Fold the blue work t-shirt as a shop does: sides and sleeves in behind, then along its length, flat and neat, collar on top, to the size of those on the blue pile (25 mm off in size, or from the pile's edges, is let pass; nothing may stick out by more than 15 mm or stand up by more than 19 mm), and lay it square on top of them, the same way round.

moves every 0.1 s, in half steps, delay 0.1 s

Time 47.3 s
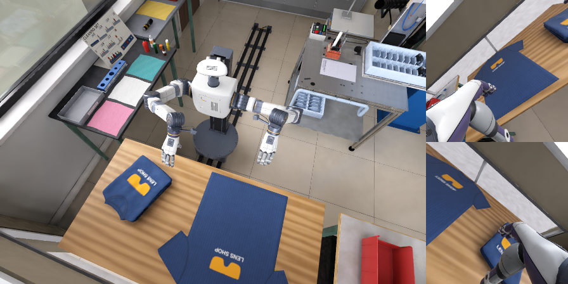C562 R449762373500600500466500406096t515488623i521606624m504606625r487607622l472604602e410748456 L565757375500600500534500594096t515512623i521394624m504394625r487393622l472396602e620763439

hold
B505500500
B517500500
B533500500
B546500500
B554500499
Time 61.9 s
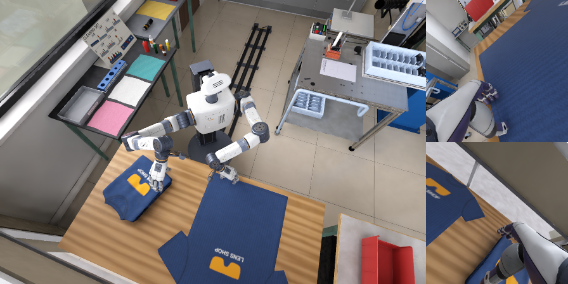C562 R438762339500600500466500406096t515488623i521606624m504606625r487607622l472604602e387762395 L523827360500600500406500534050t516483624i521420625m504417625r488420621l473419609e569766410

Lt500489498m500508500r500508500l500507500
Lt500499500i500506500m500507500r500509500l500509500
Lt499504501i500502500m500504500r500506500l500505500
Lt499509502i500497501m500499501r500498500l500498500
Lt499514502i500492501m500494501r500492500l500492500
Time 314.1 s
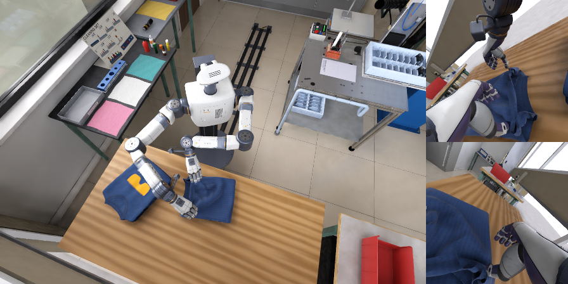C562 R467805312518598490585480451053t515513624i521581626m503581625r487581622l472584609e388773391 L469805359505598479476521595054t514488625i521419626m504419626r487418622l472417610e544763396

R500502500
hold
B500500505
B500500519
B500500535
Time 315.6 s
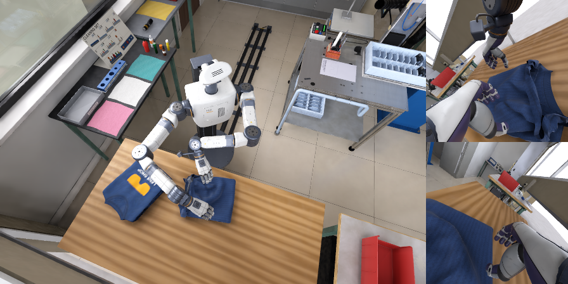C562 R489805310519598492590479461053t514513624i521581626m503581625r487581622l472584609e401773379 L484805357507598481464521591054t515488625i521419626m504419626r487418622l472417610e554763403

R504500499 L506500499500498500500
R510498498502498502500t501499500i500501500m501501500r500501500l500501500 L514498498502494502500i500499500m500499500l501499500
R519496495505496503500 L528496496503490506500e516486501
R527494494505496505500t500498500i500501500m500501500r500501500 L540496494503486508500i500499500r500499500e529476504
R536496494505496507500t500499500 L551496492505482507500i500499500e535478505
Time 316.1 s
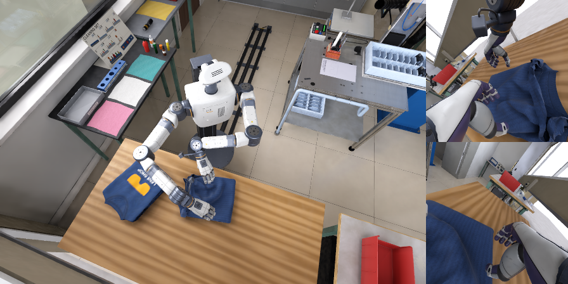C562 R491804309518598495591481463055t515512624i521582626m504582625r487582622l472585609e403773377 L488805357506598482460519590055t515488625i521418626m504418626r487418622l473416610e556762403

R540496494507494507500t500499500i500501500m500501500r500501500l500501500 L557496491507478507500t500501500i500499500m500499500l500499500e539484506
R541498491509494507500 L559496491507476509500e537486506
R543498491507494509500t500499500i500501500m500501500r500501500 L559498491506476509500t500501500i500499500m500499500r500499500l500499500e540486508
R543498493507494509500 L559500491506478509500e540492508
R543500493507492507500 L559500491506478509500e540500508
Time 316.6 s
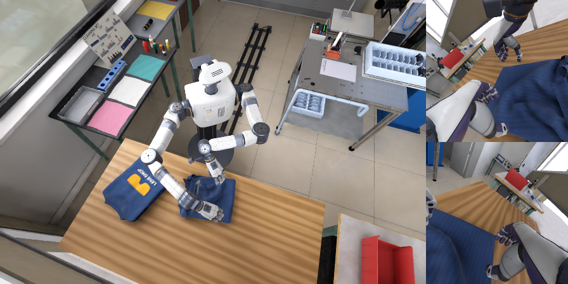C562 R501804308511599502594490466057t515511624i521583626m504583625r487583622l472586609e415770371 L502804355501599488442511581057t514489625i521417626m504417626r487417622l473414610e566757404

R545502493507492507500 L559502491506476509500e540494510
R545506493507492509500 L557508491504476510500e538484512
R545512493507492509500 L559512491502476510500e540494512
R545518493507492507500 L557516491502478510500e538508510
R547524492507492507500 L559524491504478512500
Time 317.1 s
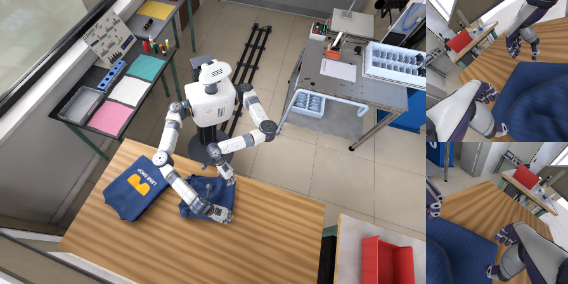C562 R512805306504599509596499473057t515511624i521583626m504583625r487583622l472586609e432768367 L517806353494599491426502567057t514489625i521417626m504417626r487416622l473414610e576756407

R547528492506492509500 L557528491504478512500
R543528493506492509500 L551528492504478510500
R538524494505494507500 L543524493501480508500
R526518496503496504500 L532518495501486506500
R516512497502498502500 L520512497500492502500
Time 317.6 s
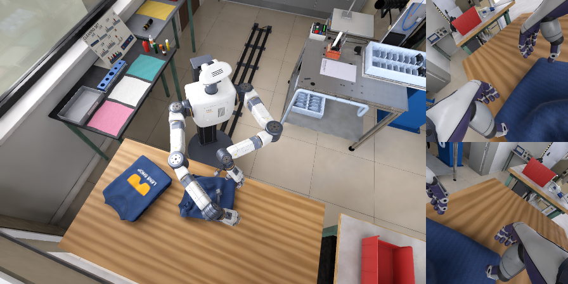C562 R523812305497599515598506479057t515511624i521583626m504583625r487583622l472586609e453769366 L530812350487599491415494552057t514489625i521417626m504417626r487416622l473414610e585761410

L508506499
R502502500
R500500500
hold
hold
R500506500 L500506500
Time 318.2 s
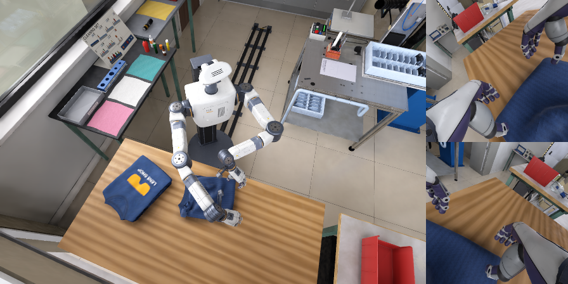C562 R524813305496599516598507480057t515511624i521583626m504583625r487583622l472586609e457769366 L531813350487599491414493550057t514489625i521417626m504417626r487416622l473414610e587762410

R500514500 L500514500
R500524500 L500524500
R500530500 L500530500
R502532500 L500532500
R502532500 L500532500e500510500
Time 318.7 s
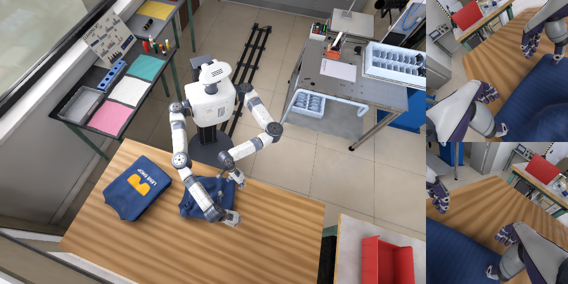C562 R524818305496599516598507480057t515511624i521583626m504583625r487583622l472586609e457771366 L531818350487599491414493550057t514489625i521417626m504417626r487416622l473414610e587765410

R500534500 L502532500
R500532500 L502532500
R500524498e504504501 L500526500
R502520500 L500520500
R500512500
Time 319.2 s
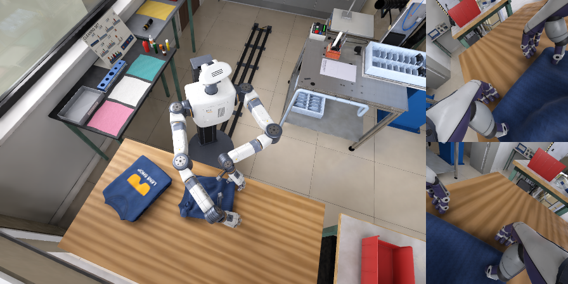C562 R524825304496599516598507479058t516510624i521583626m504583625r487583622l472586609e458775367 L531825350487599491414493550058t515490625i521417626m504417626r487416622l473414610e587768410

L500508500
hold
Lt500500499m500499500
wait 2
Rt500504500i500499500m500499500r500494500l500494500 Lt500496500i500502500m500501500r500506500l500506500
Rt500509500i500496500m500498500 Lt500491500i500504500m500503500
Rt500503500i500499500m500499500 Lt501486500i500507500m500504500
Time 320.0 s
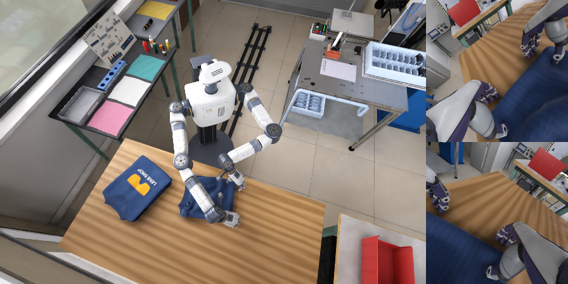C562 R524826305496599516598507480057t515511624i521582626m504583625r487580622l472582610e458775367 L531826350487599491414493550057t515489624i521418626m504417625r487419622l473418610e587768410

Rt500509500i500496500m500498500l500498500 Lt501482498i500508499m500506499r500503500l500502500
Rt500503500i500498500m500499500r500498500l500498500 Lt501483498i500508499m500506499r500504500l500503500
Rt500510499i500495499m500498500 L504506497500500500500t499505500i500497500m500500501r500498500l500498500
Rt500501500i500499500m500500501r500497500l500498500 Lt498508502i500497501m500500501r500499500l500499500
Rt500507500i500497500m500498500l500498500 Lt498510502
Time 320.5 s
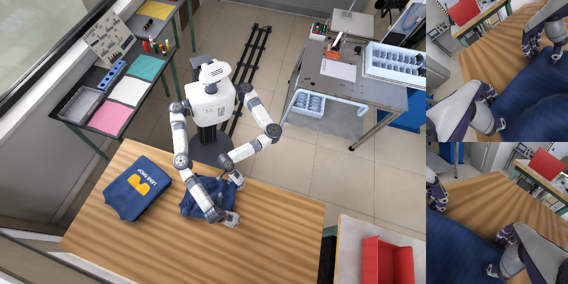C562 R524826305496599516598507479048t516516624i521577625m504580625r487576622l472578609e458775367 L531826350487599491414493550039t516478623i521424625m504423625r487423622l473420610e587769410

Rt499501500i500500501m500496500r500501500l500501500 L500504500t498507501
Rt500507500i500497500m500498500r500498500l500498500 Lt498506501
Rt499503500i500498500m500496500r501500500l501500500 Lt499497500i500503500m500501500r500506500l500507500
Rt500506500i500496500m500499500r500496500l500496500 Lt500491499i500505499m500502500
Rt499503500i500499500m500497500r500501500l500501500 Lt500496499i500503499m500501500r500506500
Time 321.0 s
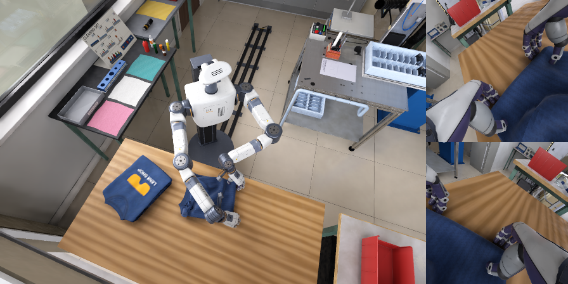C562 R524826305496599516598507479044t516516624i521574626m504576625r488574622l473576609e458775367 L531826350486599491414493550043t515482625i521425626m504423625r487426622l473424610e587768410

Rt500507499i500496499r500496500l500495500 Lt500500499i500499500m500502500r500498500l500497500
Rt499504500i500499500m500496500r500499500l500500499 Lt500497500i500501500m500501500r500502500l500502500
Rt500506500i500497500m500499500r500495500l500495500 Lt500490499i500505500m500502500
Rt499503500i500501500m500498500r500501500l500502500 Lt501483497i500509499m500503499
Rt500507499i500497499m500498499r500496500l500495500 Lt501483496i500508498m500504499r500502500l500502500
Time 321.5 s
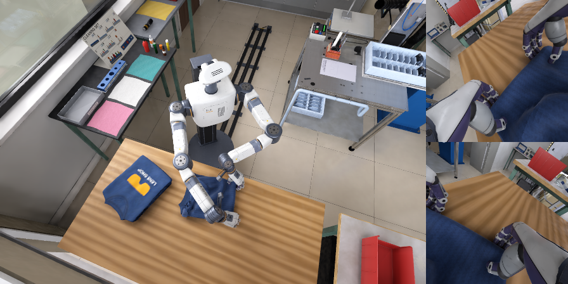C562 R524826305496599516598507479039t516518625i521571625m504573625r487570622l472572609e458775367 L531826350486599491414493550034t516477624i521430625m504426625r487430622l473428610e587769410

Rt500505500i500499500m500497500r500501500l500500499 Lt501486497i499507499m500505499r500503500l500503500
Rt500507499i500497500m500499500r500496500l500496500 Lt500493499r500504500
Rt500513498i500495500m500498500 Lt499498500i500502500r500504500l500503499
Rt501519496i500491498m500496499r500496500l500496500 Lt499500501r500504500l500503500
Rm500495499r500497500l500497500 Lt499501501i500501500m500501501l500503500
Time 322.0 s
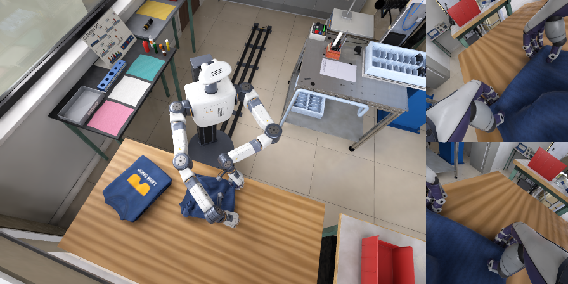C562 R524826305496599516598507479029t516525624i521566625m504570625r487567622l472569609e458775367 L531826350487599491414493550017t517465622i521436624m504431624r487434622l472432609e587769410

Rt500514497i500493499m500495499r500496500l500496500 Lt499502501
Rm500496499r500496500 Lt499496499i500503500m500503500r500502500l500502500
Rt500509498i499495499r500496500l500497500 Lt500492498i500506499m500504499l500502500
Rt500509498i499494499m500496500r500496500l500497500 Lt500489497i500507498m500504499r500502500
Rt500510497l500497500 Lt500489497i500507498m500504499r500502500l500502500
